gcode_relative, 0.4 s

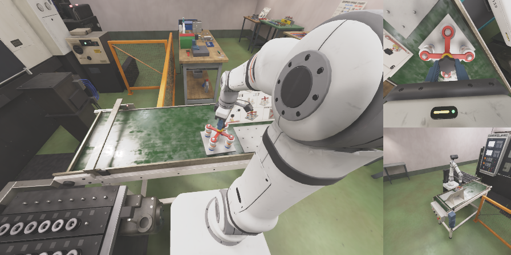R 411 -43 144, 0 0 -100, -82 57 0, 35. Base. Head -6 48. Camera 1 142 597, 67 -7 -74, -10 -100 0

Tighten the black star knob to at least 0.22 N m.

G91 G1 X0.0 Y-0.2 Z0.9 A0.2 B-0.4 C-30.4 S49.5
